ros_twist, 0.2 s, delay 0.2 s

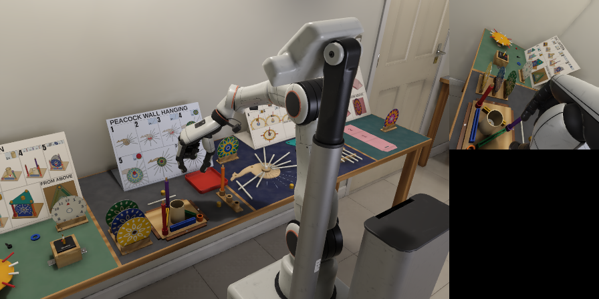R 581 63 209, 3 6 -100, 43 90 7, 25, tips 21 34 176, 22 99 178, 9 62 105, -14 57 93, -30 56 84. Base. Camera -440 625 923, 73 -49 -48, -55 -84 2

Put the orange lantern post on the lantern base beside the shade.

twist: {linear: {x: 0.069, y: -0.213, z: -0.010}, angular: {x: -0.04, y: 0.00, z: -0.12}}
gripper: {position: 0.025}
thumb: {thumb_x: 0.000, thumb_y: 0.000, thumb_z: 0.000}
index: {index_x: 0.000, index_y: 0.000, index_z: 0.000}
middle: {middle_x: 0.000, middle_y: 0.000, middle_z: 0.000}
ring: {ring_x: 0.000, ring_y: 0.000, ring_z: 0.000}
little: {little_x: 0.000, little_y: 0.000, little_z: 0.000}
cmd_vel: {linear: {x: 0.000, y: 0.000}, angular: {z: 0.00}}
